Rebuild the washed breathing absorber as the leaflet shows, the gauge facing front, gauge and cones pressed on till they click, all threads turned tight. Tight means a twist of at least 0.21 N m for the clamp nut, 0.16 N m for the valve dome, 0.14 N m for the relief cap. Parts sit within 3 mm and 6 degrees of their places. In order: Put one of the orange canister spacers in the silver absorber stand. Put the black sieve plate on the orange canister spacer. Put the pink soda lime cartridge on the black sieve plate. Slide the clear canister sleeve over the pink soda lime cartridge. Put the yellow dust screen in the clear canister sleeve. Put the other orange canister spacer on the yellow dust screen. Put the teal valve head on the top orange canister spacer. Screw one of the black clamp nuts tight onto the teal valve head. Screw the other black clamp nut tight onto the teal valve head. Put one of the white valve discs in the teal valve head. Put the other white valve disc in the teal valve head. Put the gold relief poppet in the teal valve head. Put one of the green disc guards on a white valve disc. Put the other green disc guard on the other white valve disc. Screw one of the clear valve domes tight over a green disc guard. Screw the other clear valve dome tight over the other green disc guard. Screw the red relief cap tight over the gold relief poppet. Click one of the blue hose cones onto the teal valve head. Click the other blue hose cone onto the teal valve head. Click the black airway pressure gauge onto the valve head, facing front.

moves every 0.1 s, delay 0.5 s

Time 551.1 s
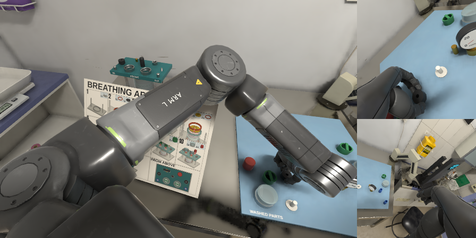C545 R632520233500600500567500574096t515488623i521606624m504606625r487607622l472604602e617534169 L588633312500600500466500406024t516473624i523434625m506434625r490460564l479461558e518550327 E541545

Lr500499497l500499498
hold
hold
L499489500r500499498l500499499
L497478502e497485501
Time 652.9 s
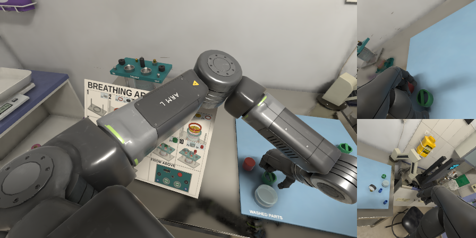C545 R632520233500600500567500574096t515488623i521606624m504606625r487607622l472604602e617534169 L574628311500600500518500402039t515491624i515416626m506457574r490460566l479461560e517553328 E541545

Lt500496500i500505500
Lt500496500i500506500
Lt500496500i500506500
Lt500496500i500506500
Lt500499500i500502500
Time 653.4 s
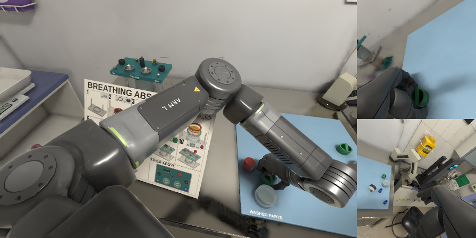C545 R632520233500600500567500574096t515488623i521606624m504606625r487607622l472604602e617534169 L574633311500600500518500402030t515485624i515423626m506457574r490460566l479461560e518557327 E541545

Lt500495499i501506498m500500498r500500499l500500499
Lt500493499i501508498m500500497r500500497l501500497
Lt500491499i501509498m500500497
Li500508499m500500497r500500497
L498499500m500500497r500500497l500500498
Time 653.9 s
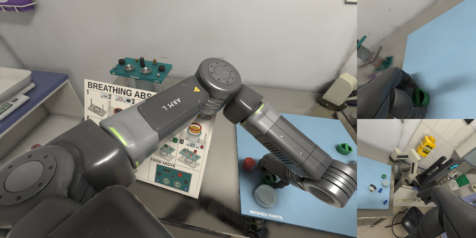C545 R632520233500600500567500574096t515488623i521606624m504606625r487607622l472604602e617534169 L574633311500600500518500402023t515481625i515430626m506457574r490460566l479461560e518557327 E541545

Lm500500497l500500498
L498499501i501508498m500500497r500500497l500500498
Lm500500497l500499498
L498499500
Lm500499498r499499498l500499498
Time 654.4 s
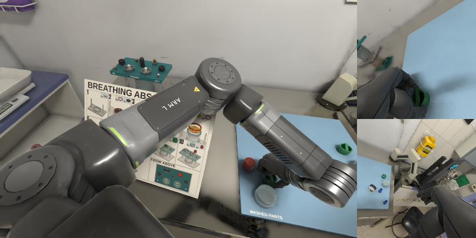C545 R632520233500600500567500574096t515488623i521606624m504606625r487607622l472604602e617534169 L574633311500600500518500402022t515481625i515431625m506457571r490460563l479461557e518557327 E541545

L498494500
L498483500
L496471505m500500499r500498499l500499499e494480504
L492461513500498500500e488475509
L485464525500495500500e479476515
